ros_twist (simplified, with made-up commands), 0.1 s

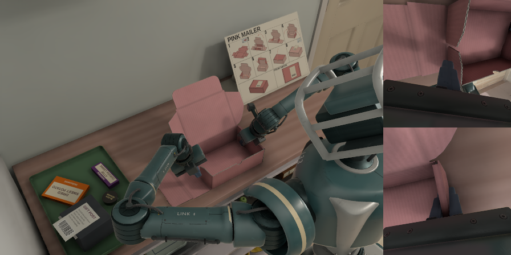R 475 -94 25, 47 -1 -88, -3 -100 0, 9. L 423 162 62, 1 -41 -91, -25 -88 39, 0. Base. Camera -245 635 1021, 61 -41 -68, -56 -83 0

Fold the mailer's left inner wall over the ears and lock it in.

right_twist: {linear: {x: 0.000, y: 0.000, z: 0.000}, angular: {x: 0.00, y: 0.00, z: 0.00}}
right_gripper: {position: 0.007}
left_twist: {linear: {x: 0.090, y: 0.216, z: -0.005}, angular: {x: 0.56, y: -0.52, z: 0.50}}
left_gripper: {position: 0.000}
cmd_vel: {linear: {x: 0.000, y: 0.000}, angular: {z: 0.00}}
